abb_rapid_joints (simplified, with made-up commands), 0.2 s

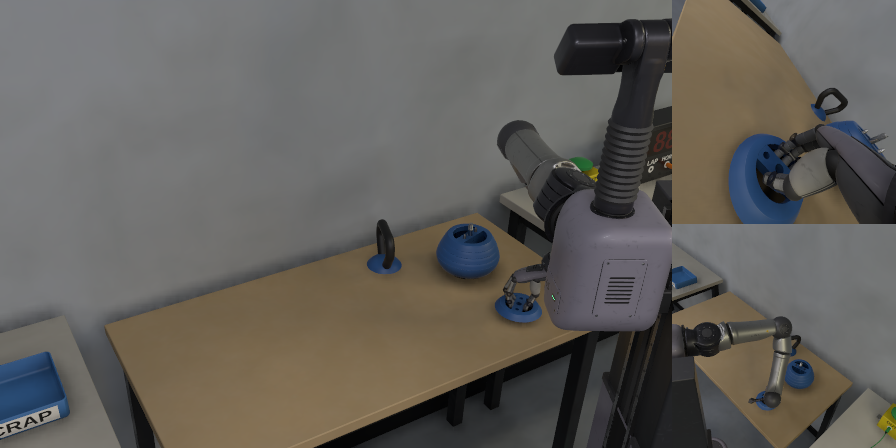R joints 109 80 -51 114 -70 79 1, 58 -399 803, 12 7 -99, 93 -36 9, 18, tips 14 24 105, 19 55 106, 4 55 105, -11 55 102. Torso joints 845. Base. Camera 503 1086 1899, 0 -86 -51, -100 0 1
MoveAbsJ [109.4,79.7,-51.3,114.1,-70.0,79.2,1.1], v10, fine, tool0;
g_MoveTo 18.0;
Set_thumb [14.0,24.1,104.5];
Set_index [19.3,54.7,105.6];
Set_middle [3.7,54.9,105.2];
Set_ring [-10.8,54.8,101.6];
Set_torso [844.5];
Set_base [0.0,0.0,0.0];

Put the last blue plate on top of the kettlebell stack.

MoveAbsJ [111.3,69.6,-59.5,119.1,-67.2,85.6,9.1], v300, fine, tool0;
g_MoveTo 3.4;
Set_thumb [15.0,53.1,91.5];
Set_index [17.3,36.7,98.6];
Set_middle [3.7,46.9,101.2];
Set_ring [-10.5,50.6,100.1];
Set_base [0.0,0.1,0.0];
